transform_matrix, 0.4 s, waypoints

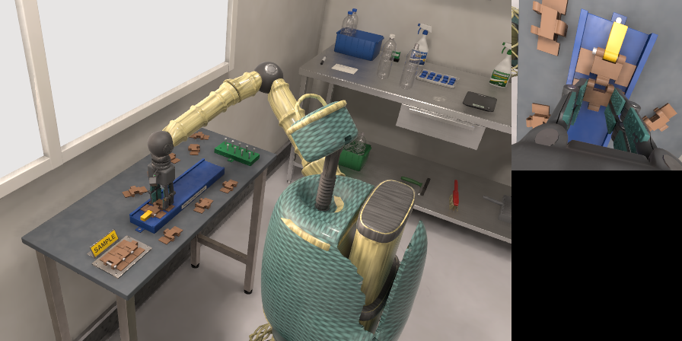R 620 36 55, 1 0 -100, 100 2 1, 42. Base. Camera -268 1087 1100, 38 -75 -55, -86 -50 9
matrix: -0.018 1.000 0.006 0.620 1.000 0.018 0.000 0.036 0.000 0.006 -1.000 0.055; gripper: 0.042
base: 0.000 0.000 0.000

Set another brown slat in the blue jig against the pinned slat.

matrix: -0.019 1.000 -0.001 0.619 1.000 0.019 -0.001 0.043 0.000 -0.001 -1.000 0.052; gripper: 0.032
